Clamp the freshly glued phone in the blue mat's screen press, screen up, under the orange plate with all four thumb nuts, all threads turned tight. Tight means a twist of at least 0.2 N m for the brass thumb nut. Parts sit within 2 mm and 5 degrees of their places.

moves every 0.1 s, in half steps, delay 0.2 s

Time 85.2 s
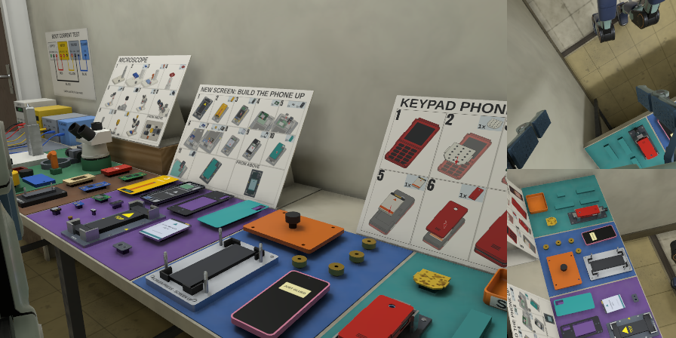C516 R479521284500600500449500586138e399417300

hold
B504499503
B514498512
B529497523
B542496533
B552495541
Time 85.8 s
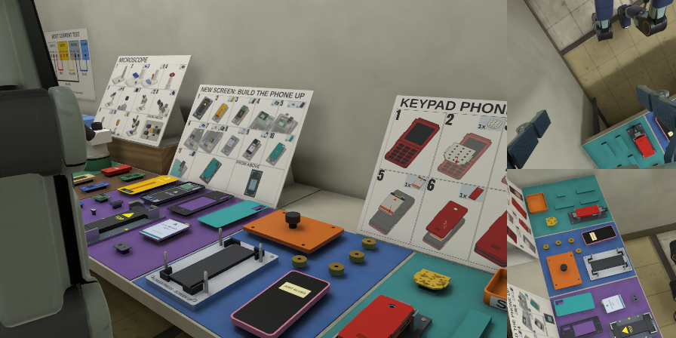C516 R485521290501600500446500584138e404417303

B558494547
B560494549
B560495548
B554495544
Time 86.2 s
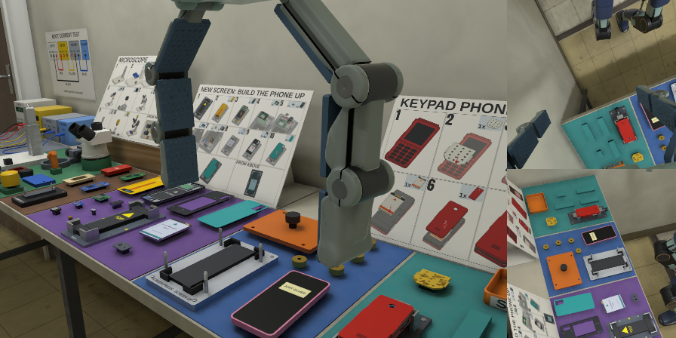C516 R507521316500600500436500576138e425417319

B545496537
B534497528
B521498517
hold
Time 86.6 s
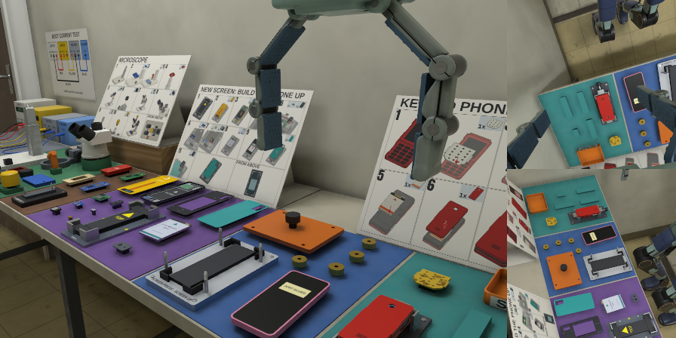C516 R522521341500600500427500569138e441417334

hold
hold
hold
hold
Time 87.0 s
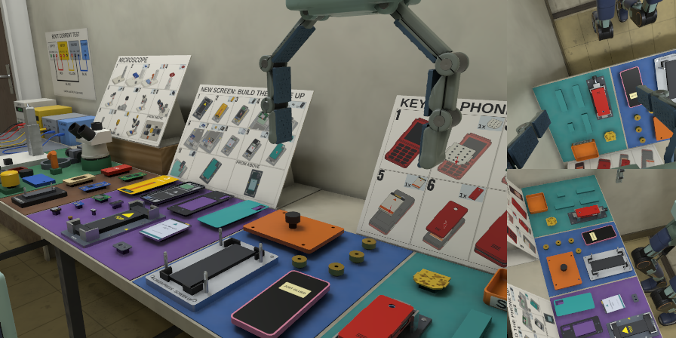C516 R523521343500600500427500568138e442417336

hold
R493520521500500500460
R488542544500498500460
R483560562500498500460
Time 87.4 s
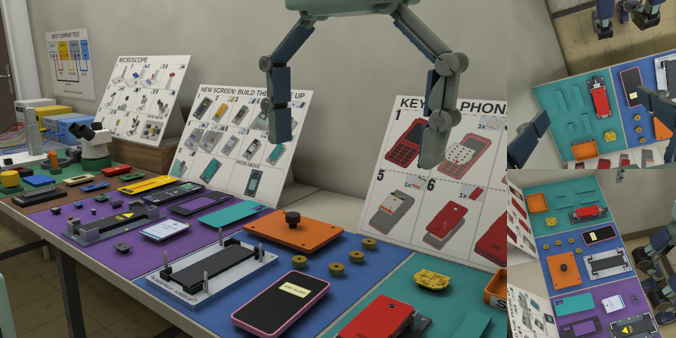C516 R523522345501600500427500568137e442417336

R480566569500498500463
R479570573500496500500
R482568572500496500500
R480570571500496500500
